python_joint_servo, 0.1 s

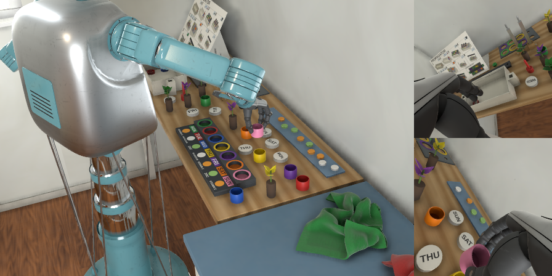R joints 61 72 -96 120 19 -49 79, 406 -319 118, 1 0 -100, 100 0 1, 35, tips 15 21 124, 22 71 125, 4 72 125. L joints -23 47 39 144 55 -88 19, 310 387 276, 0 0 -100, -100 0 0, 96, tips 15 12 123, 21 -106 124, 4 -106 125. Torso joints 414. Base. Camera -688 -1311 983, 56 64 -52, 72 -69 -8
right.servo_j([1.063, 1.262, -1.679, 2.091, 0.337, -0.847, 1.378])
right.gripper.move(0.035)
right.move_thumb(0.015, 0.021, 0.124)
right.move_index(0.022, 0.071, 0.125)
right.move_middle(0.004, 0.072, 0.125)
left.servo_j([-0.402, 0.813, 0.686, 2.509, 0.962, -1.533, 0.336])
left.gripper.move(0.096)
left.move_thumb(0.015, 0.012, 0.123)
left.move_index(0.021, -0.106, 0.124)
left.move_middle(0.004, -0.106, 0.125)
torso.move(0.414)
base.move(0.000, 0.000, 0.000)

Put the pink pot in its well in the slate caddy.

right.servo_j([0.983, 1.415, -1.696, 2.160, 0.233, -0.739, 1.403])
right.gripper.move(0.020)
right.move_thumb(0.016, 0.031, 0.122)
right.move_index(0.021, 0.065, 0.124)
right.move_middle(0.004, 0.067, 0.124)
